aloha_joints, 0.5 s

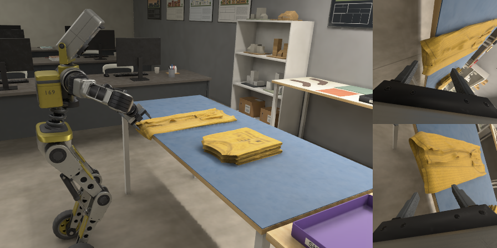R joints 82 69 -110 139 -157 45 1, 393 -152 82, 62 39 -68, 76 -5 65, 81. L joints 41 43 -68 136 -160 71 162, 390 49 81, 61 -42 -67, 73 -3 68, 81. Torso joints 380. Base. Camera -175 -1730 646, 45 83 -32, 89 -46 3
[0.712, 0.757, -1.186, 2.376, -2.785, 1.231, 2.831, 0.74, 1.424, 1.207, -1.920, 2.432, -2.741, 0.781, 0.025, 0.73, 0.380, 0.000, 0.000, 0.000]

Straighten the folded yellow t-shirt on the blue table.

[0.227, 0.563, -0.760, 2.297, -2.855, 1.102, 2.388, 0.79, 1.046, 1.205, -1.631, 2.351, -2.866, 0.629, -0.124, 0.79, 0.379, 0.000, 0.000, 0.000]
